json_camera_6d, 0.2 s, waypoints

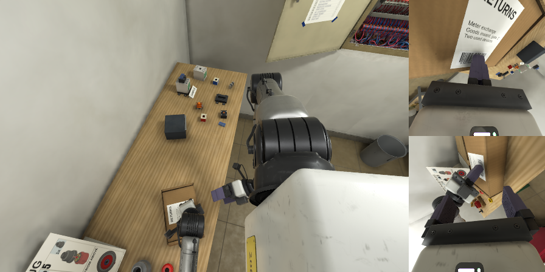R 65 237 721, -85 43 31, 48 37 79, 94. L -57 297 770, -10 6 99, -45 -89 0, 0. Base. Head -85 57. Camera 896, 0 -54 -84
{"right": {"position": [0.065, 0.237, 0.721], "rotation": [-0.224, -0.822, 0.524, 0.480, 0.374, 0.793], "gripper": 0.094}, "left": {"position": [-0.057, 0.297, 0.770], "rotation": [-0.886, 0.450, -0.113, -0.453, -0.892, 0.004], "gripper": 0.000}, "base": [0.000, 0.000, 0.000], "head": [-1.479, 0.999]}

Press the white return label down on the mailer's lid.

{"right": {"position": [0.065, 0.237, 0.721], "rotation": [-0.224, -0.822, 0.524, 0.480, 0.374, 0.793], "gripper": 0.094}, "left": {"position": [-0.056, 0.299, 0.775], "rotation": [-0.886, 0.450, -0.112, -0.454, -0.891, 0.008], "gripper": 0.000}, "base": [0.000, 0.000, 0.000], "head": [-1.479, 0.999]}
